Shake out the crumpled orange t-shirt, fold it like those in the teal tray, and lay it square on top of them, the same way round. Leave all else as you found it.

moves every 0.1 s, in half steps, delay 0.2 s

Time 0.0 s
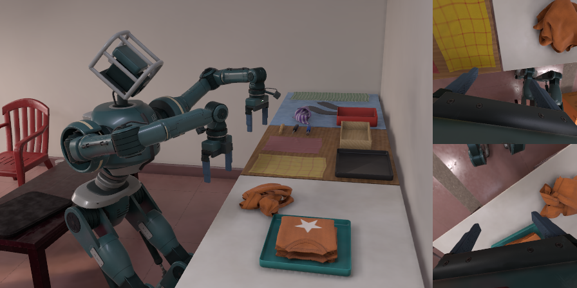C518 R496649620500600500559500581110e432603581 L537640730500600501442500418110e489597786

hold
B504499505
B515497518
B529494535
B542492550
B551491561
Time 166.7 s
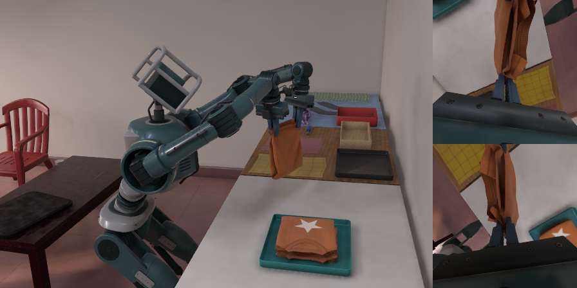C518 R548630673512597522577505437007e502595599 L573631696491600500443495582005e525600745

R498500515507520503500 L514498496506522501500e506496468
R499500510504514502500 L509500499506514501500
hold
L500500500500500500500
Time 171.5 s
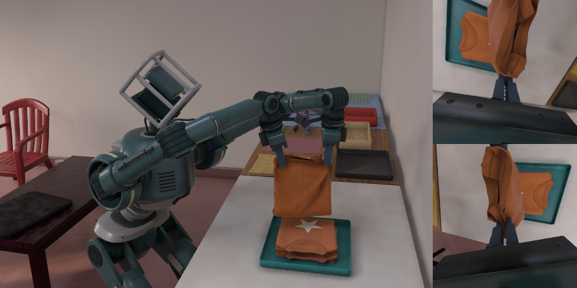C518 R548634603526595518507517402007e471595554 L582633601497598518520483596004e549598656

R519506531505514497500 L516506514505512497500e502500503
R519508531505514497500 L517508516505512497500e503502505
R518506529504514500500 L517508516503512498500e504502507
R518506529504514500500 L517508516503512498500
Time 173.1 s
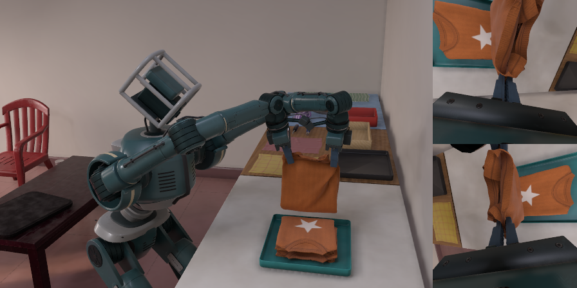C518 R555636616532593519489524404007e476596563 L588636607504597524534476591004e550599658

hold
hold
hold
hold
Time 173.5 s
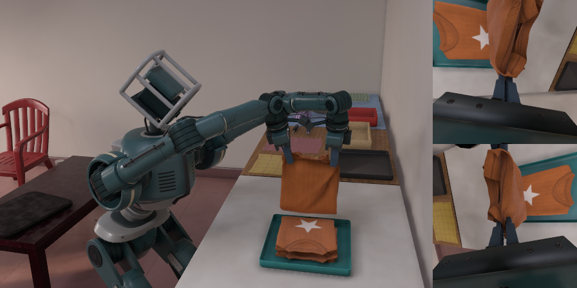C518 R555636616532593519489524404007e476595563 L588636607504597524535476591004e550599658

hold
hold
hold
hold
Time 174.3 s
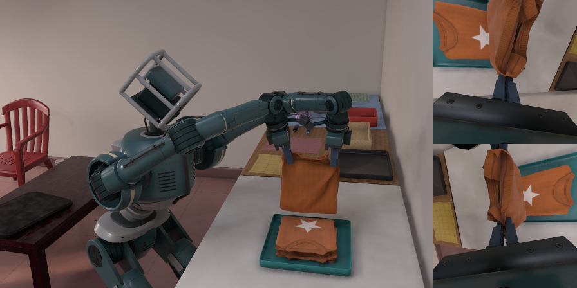C518 R555636616532593519489524404007e476595563 L588636607504597524535476591004e550599658

hold
hold
hold
hold
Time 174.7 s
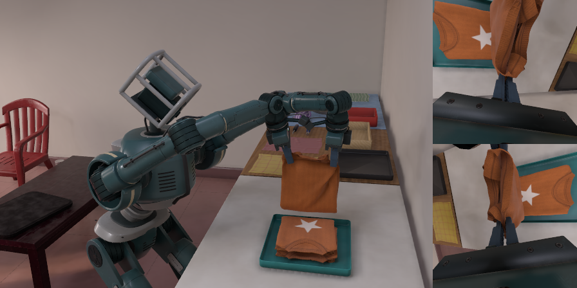C518 R555636616532593519489524404007e476595563 L588636607504597524535476591004e550599658

hold
R502506503 L503506505501502502500
R504514507 L504514510
R504518510 L504518510
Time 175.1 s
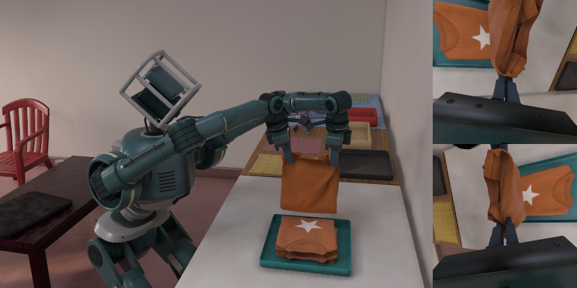C518 R555637616532593519489524404007e476596563 L588637607504597524535476590004e550599658

R502516508 L502516508
R502516503 L501516506
R501516502 L502516503
R501516502 L501516502
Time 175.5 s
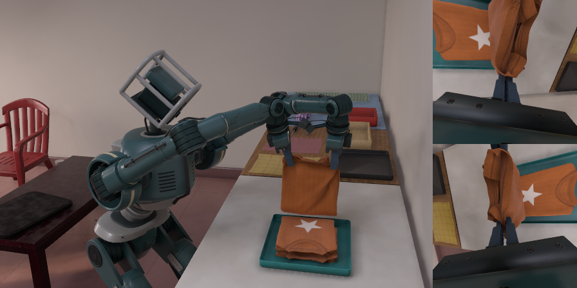C518 R556640617532593519489524404007e477597564 L588640609503597525535476590004e552600661

R500514500 L500514500
R499516498 L499514498
R500516496 L500514496
R499514494502502499500 L499516494
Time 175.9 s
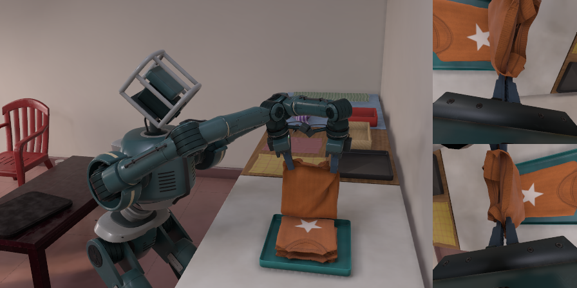C518 R556644618532593519489524404007e477598563 L589644609503597525535476590004e553602662

R496514490 L498516492502500499500
R497516488502500499500 L497516488
R497516488 L496516486502500499500
R498516485503500501500 L496516486502500499500e498500485
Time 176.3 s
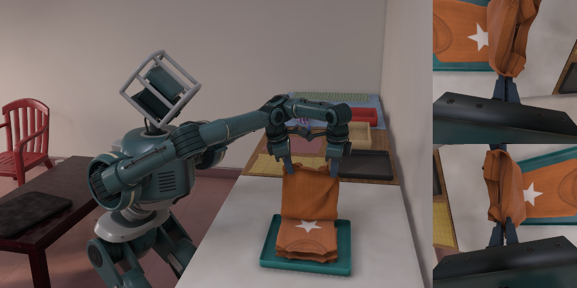C518 R555647616533592520489525404007e477599560 L588647608504597525535475590004e553603661

R495514484504500500500 L495514484503500498500e495498480
R494514478504500500500 L496514479503500498500
R494516475504500500500 L494516475503502498500
R495516473504500500500 L493516474505502497500
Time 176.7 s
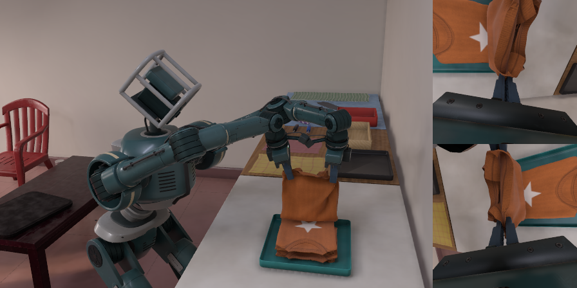C518 R555650613533592522489527404007e476601555 L587650604505596527535473590004e552604657

R492516472504500500500 L492516472505500497500
R492516472504500500500 L492516472505500497500
R492518472506500499500 L492518472505500497500
R493518474506500499500 L492520472505500497500
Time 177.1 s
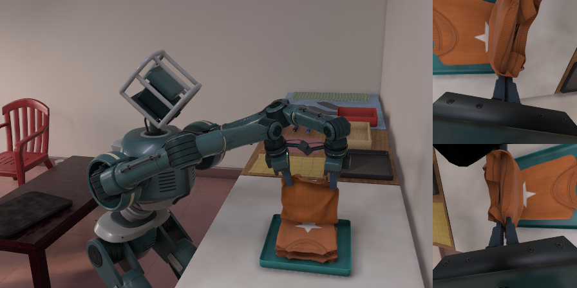C518 R553653607533591525490530405007e473603548 L586653598507595530534469589004e551606650

R492518472504498500500 L493520474505500497500
R493522474504498500500 L493522474505502497500
R493522474507500500500 L493522474504502495500
R494522471507500500500 L494524471504500495500
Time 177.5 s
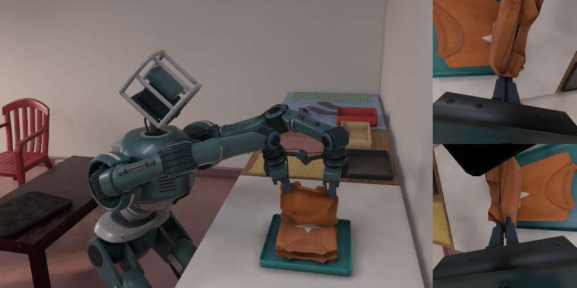C518 R551658600534589529491534406007e471606542 L584658592509594534534465587004e549609642

R493524469506500499500 L494524471505500497500
R491526470506500499500 L492526472506500499500
R493524474506500499500 L493524474505502497500
R497514483 L495516484
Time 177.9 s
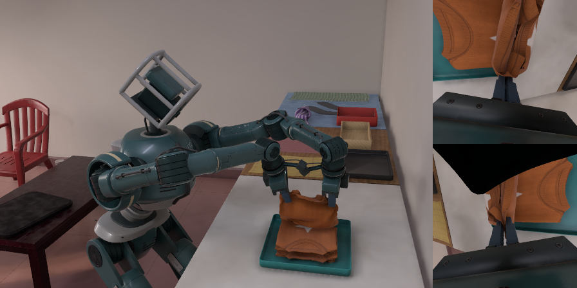C518 R550663594534588534492539408007e468611535 L583663586511592537533461586004e547613634

L499504494
hold
hold
hold
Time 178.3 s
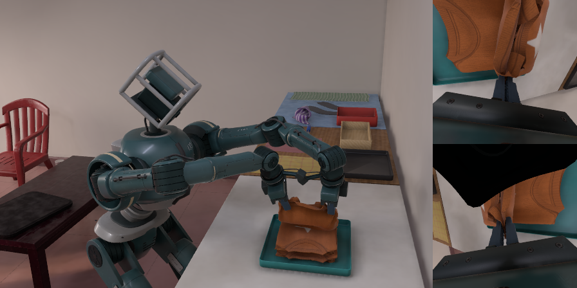C518 R549665592535587535492540409007e467613533 L582665583513592538533460585004e545614632

R498508492503498501500 L498508492502498499500
R496514482 L495516484504498495500
R495518477504498500500 L494520478
R495518480503500498500 L495518480502500496500
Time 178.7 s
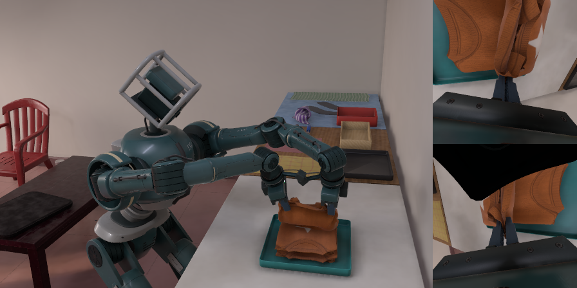C518 R549667589534587536493541409007e466614532 L581668581514591540532458585004e544616629

R494518483503500498500 L496518482502500496500
R493518481 L496518482501502494500
R494518483504500500500 L494516483502502496500
R497516483 L495516484502500496500
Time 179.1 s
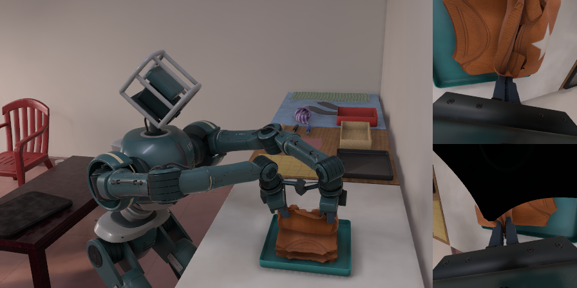C518 R547671586535585538494543410007e463617528 L580671577517590541531456584004e541620624

R498514485502500499500 L495516484502500496500
R496514486502500499500 L496516486
R496514486 L497516488501500497500
R497516488502500499500 L497514488500502496500
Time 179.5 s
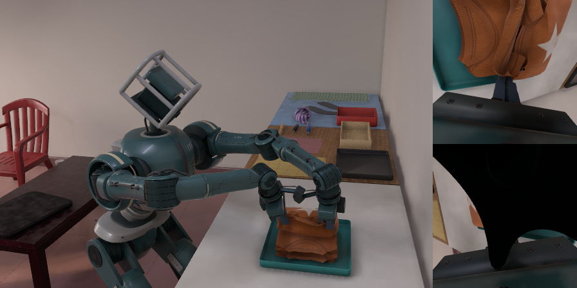C518 R547674582536584540494545411007e461620525 L579675574518589542530454584004e538623620

R497514488 L498514489
R495514489502500499500 L498514489501500497500
R496514490 L497514488
R498514492501500497500 L496514490501500497500
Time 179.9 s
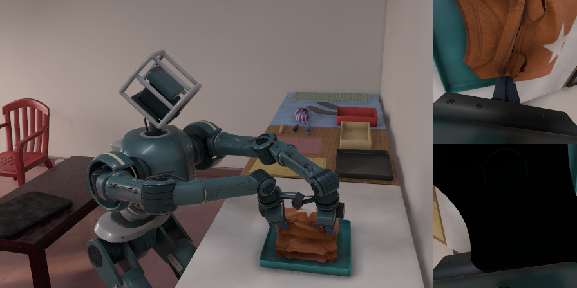C518 R546677580536584541494545411007e460623524 L579677572521589541530454584004e536626617

R498512492 L498514492501502497500
R498512492502502499500 L499512494501502497500
R499508494
L501504497
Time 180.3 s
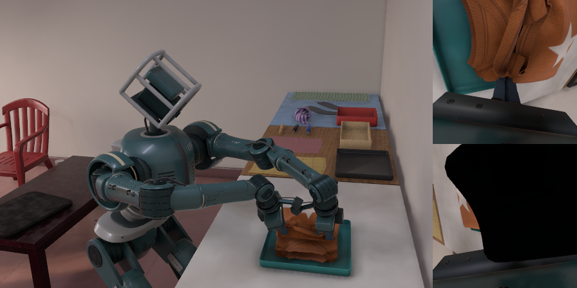C518 R546680579538583541495546411007e458624522 L578680570522588542529453583004e534628615

hold
hold
L500500500
hold
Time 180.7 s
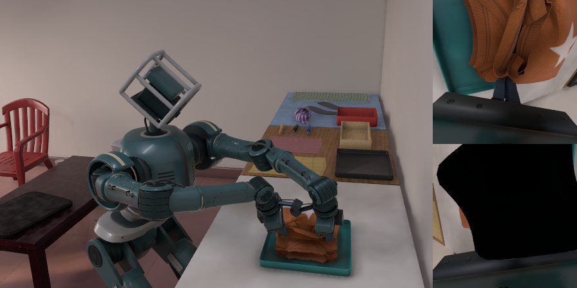C518 R545680578538583541495546412007e458625522 L578680570523588542529453583004e533629615

R501500497 L501500497
R500500496496500500500 L500500496497500502500
R500498496494500501500 L498500492494500501500
R501498497494502501500e504482507 L499500491494500501500
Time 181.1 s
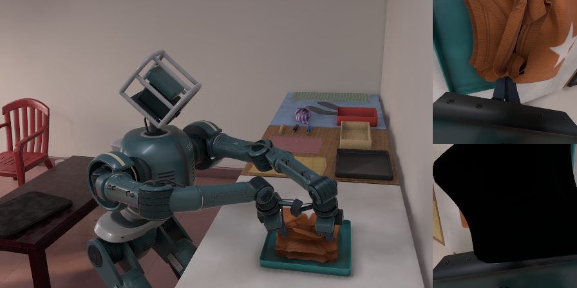C518 R545680578538584540495545411007e458624522 L578680569522589541530454584004e533629615

R500500496494502501500 L499500491494500501500
R499498494494502501500 L499498491494500501500
R500498496494500501500 L499498491495500503500
R500498496494500501500 L498498492495502503500
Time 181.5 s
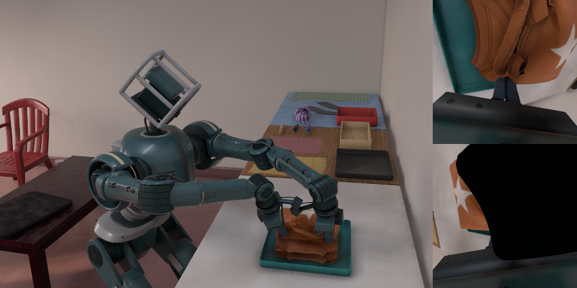C518 R545679577537586535493541409007e459621523 L578680567521591537530458586004e534628615

R500500496496502500500 L499500494496502500500
hold
L501500497498500501500
hold
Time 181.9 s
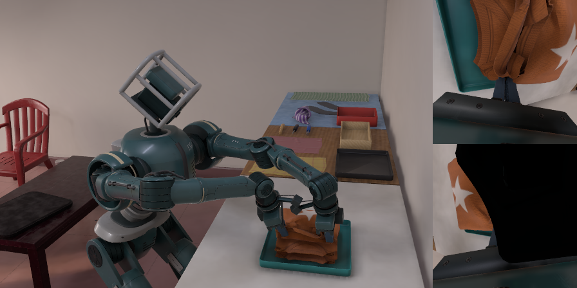C518 R545679576537587533492538408007e459620524 L577679566521592534531461586004e535627616

hold
R499498498496500500506 L499500498497498502510
R499496494491502501513 L497498495492498502516e510484508
R499496494491504501500 L499496494490498504500
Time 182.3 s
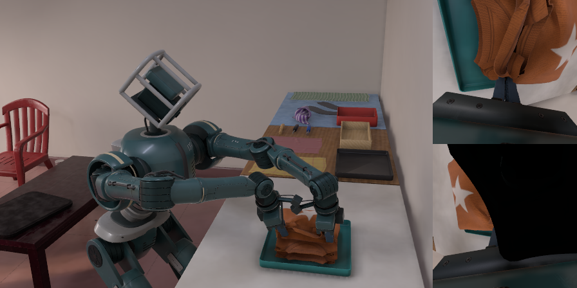C518 R545679576537587532492537407010e459619524 L577679566519592533531462587007e535627616

R499496494492504502505 L499496494492500502508
R498498492492502502500 L498498492490500504500
R498498492491502501500 L498500492490498504500
R498500489491504501500 L498500489490498504500
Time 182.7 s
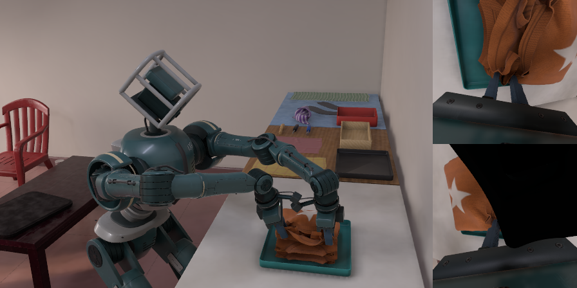C518 R545679574536590525490530405024e459616525 L577679564517595526531470590024e537624619

R497500488489504502500 L497500488492498502500
R496502486489502502500 L497502488492498502500
R496502486492502502500 L494502487490500504500
R497502483492504502500 L495502484490500504500
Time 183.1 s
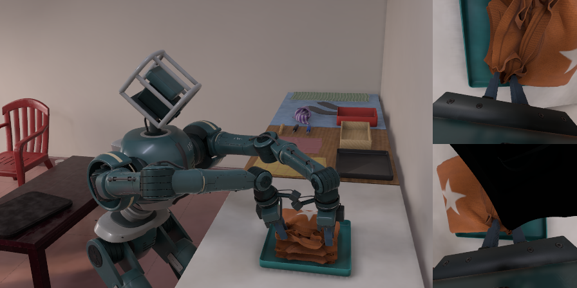C518 R544679572536591518487524404024e459613526 L576679562515597521531475592024e538624619

R498502482491504501500 L495502484492498502500
R497504483489502502500 L494504483492498502500
R497504483490502504500 L495502484490498504500
R497502483492504502500 L496502486490500504500
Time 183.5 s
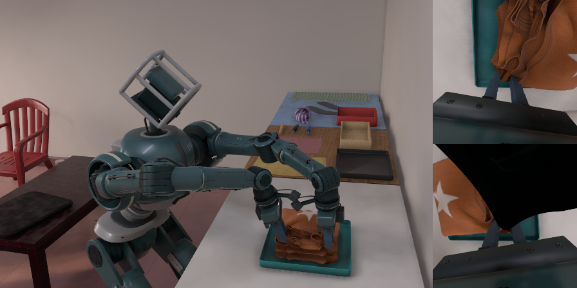C518 R543679568535593510485517403024e459611527 L575680558512598514530483594024e538624620

R497502483491504501500 L497502488490500504500
R497502488491504501500 L496502490490498504500
R496500490492502502500 L498500492492498502500
R498494492492504502500 L499492494494498501500
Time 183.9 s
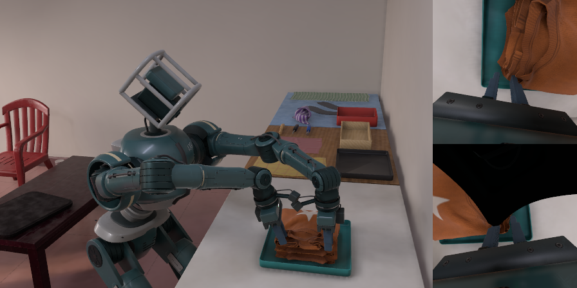C518 R543680565534594504482511402024e460610528 L574680556510599508530489595024e540624621

R498486492 L499486494496496500500
R497476495497504499500 L500476496497496502500
R495468496497506499500 L500468496497496502500
R496464498497506502500 L499462498498496501500
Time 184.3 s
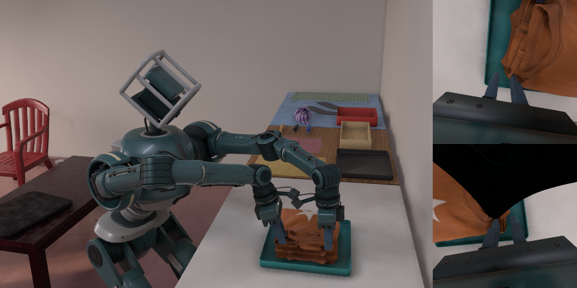C518 R542676563534594499479507402024e459607529 L574676555508600505528493596024e540623622

R497464499497506502500 L500462500497496499500
R495466503 L502466503496496500500
R494468509496502500500 L504468510496498500500
R494470513494500501500 L504468514497500502500e510472524
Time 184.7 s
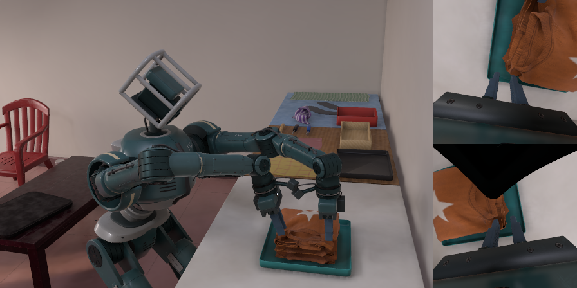C518 R541668563533594496475505403024e458603530 L574669555508600502525496597024e540620623

R493470519 L506468522497500502500
R492470521497500502500 L508468528494500501500
R493470523497502502500 L507472531
R496480517 L505482520
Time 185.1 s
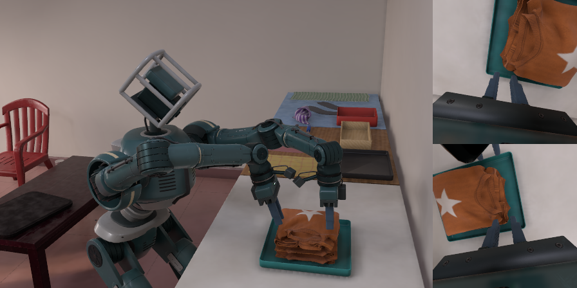C518 R540662567532595493475501403024e458599533 L575662560507600499525500597024e544614630

hold
R499502498500500500500 L499500498
R500502500
R497500499500500500536 L499500503498500501536
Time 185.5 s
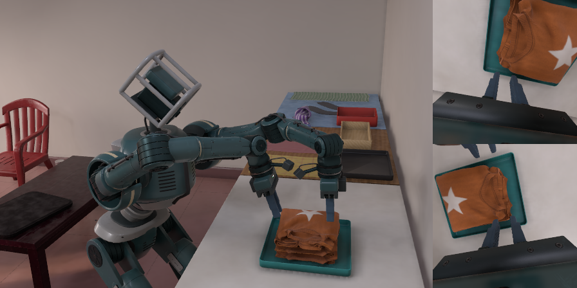C518 R539660569532595492475500403024e458597535 L576660562507600498525500597024e545612633

R480494491499500503500e482490494 L501504516
R461490482501500506500e469488484 L504508530
R451488478502500508500e463492478 L504508537501500502500
R452490476502500508500e462494476 L504508537
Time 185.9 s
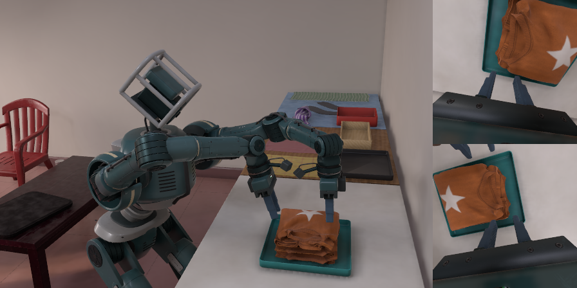C518 R535659567530595492475500403044e455595533 L576661565506600498525501597047e548611637

R452490476501500509500 L504510537
R450488477501500509500 L505510539
R451488478502500508500 L504510537
R453490477504500510500 L504508537501502502500
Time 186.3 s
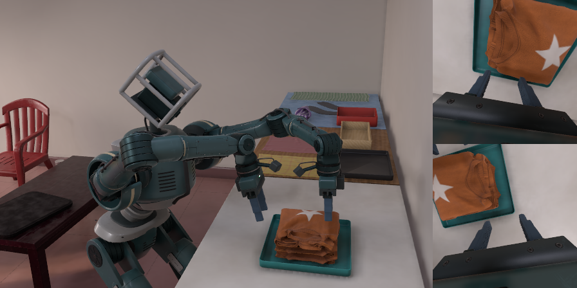C518 R523656561523597493475500403060e446594528 L577664574506600498525500597060e552610646

R453490477504500510500 L503510538e510494536
R453488477501500509500 L504510537501500502500
R450488477501500509500 L504508537
R450488477502500508500 L504510537
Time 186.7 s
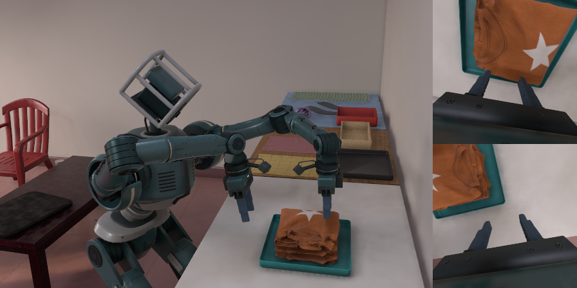C518 R513654556517598495475500403060e438595524 L578666582505600499526500597060e555610655

R451488478502500508500 L504510537501500502500
R453488477501500509500 L504510537
R453490477501500509500 L504510537
R454490479502500508500e461500491 L503510536501500502500
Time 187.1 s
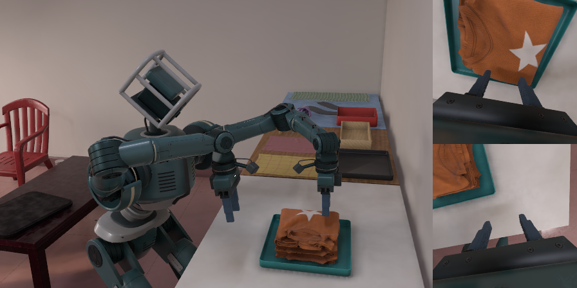C518 R503651551512599496475500403060e429595521 L579668590504600499526500597060e557611663

R473494486 L502506522
R491498496
hold
R500500500501500502500
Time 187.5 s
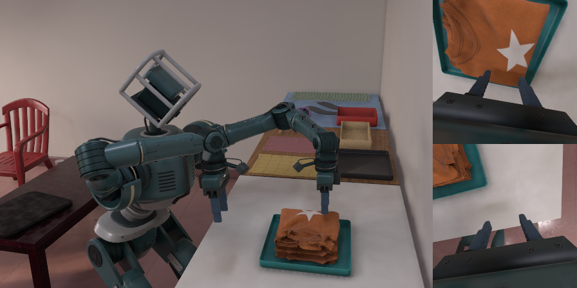C518 R498650549509600497475500403060e424596519 L579669594503600499525500597060e558611667

hold
hold
hold
L500504500
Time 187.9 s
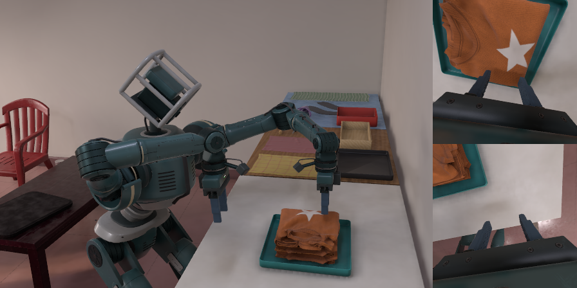C518 R498650549508600498475500403060e424596519 L579669594503600499526500597060e557611667

L500508500
L500512500
L500512500
L500512500
L500512500
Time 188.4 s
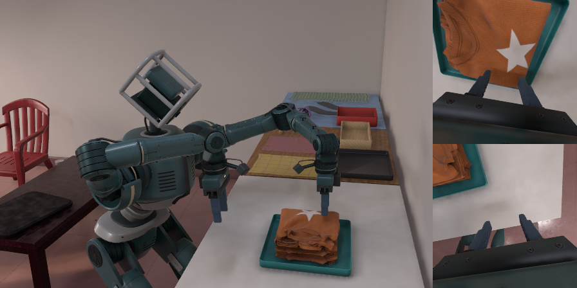C518 R498650549508600498475500403060e424596519 L579671594503600499526500597060e558612667

L500510500
L500510500
L500512500
L500512500
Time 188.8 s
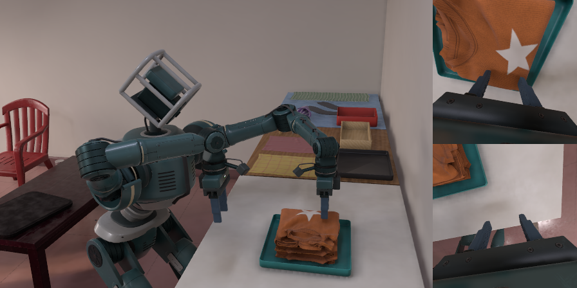C518 R498650549508600498475500403060e424596519 L579673594503600499526500597060e558613667

L500512500e498498501
L500512500
L500510500
L500510500
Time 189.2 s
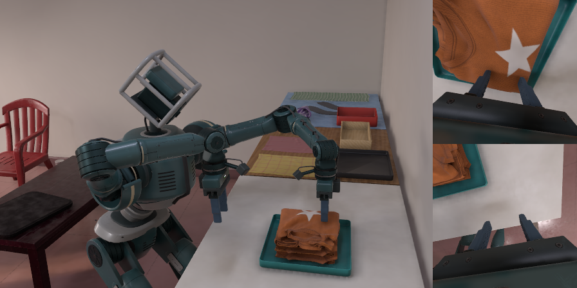C518 R498650549508600498475500403060e424596519 L579676594503600499526500597060e558613667

L500512500
L500512500
L500512500
L500512500
